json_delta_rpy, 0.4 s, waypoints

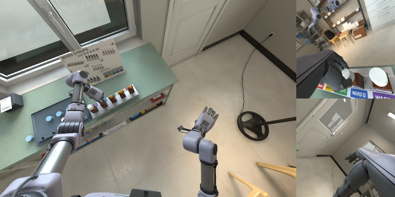R 390 -303 244, 37 -38 -85, 75 -42 52, 96, tips 15 -12 123, 26 105 124, 5 106 125, -16 106 122, -40 102 103. L 461 386 135, 0 0 -100, 38 92 0, 26, tips 16 -26 124, 22 -67 125, 5 -68 125, -12 -42 56, -28 -39 52. Base. Camera 216 6 916, 36 4 -93, 10 -99 0

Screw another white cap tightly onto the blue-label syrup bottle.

{"right": {"position": {"x": 0.0, "y": -0.4, "z": 0.2}, "thumb": {"thumb_x": -0.1, "thumb_y": 0.0, "thumb_z": 0.0}}, "left": {"position": {"x": -0.1, "y": 0.0, "z": -0.9}, "rotation": {"roll": 0.0, "pitch": -0.1, "yaw": 4.1}, "grip": 0.29, "thumb": {"thumb_x": -0.1, "thumb_y": 1.0, "thumb_z": 0.0}, "index": {"index_x": 0.0, "index_y": -1.0, "index_z": 0.0}, "middle": {"middle_x": 0.0, "middle_y": -1.3, "middle_z": 0.2}, "ring": {"ring_x": 0.2, "ring_y": 0.4, "ring_z": 0.2}, "little": {"little_x": 0.0, "little_y": 0.8, "little_z": -0.2}}}
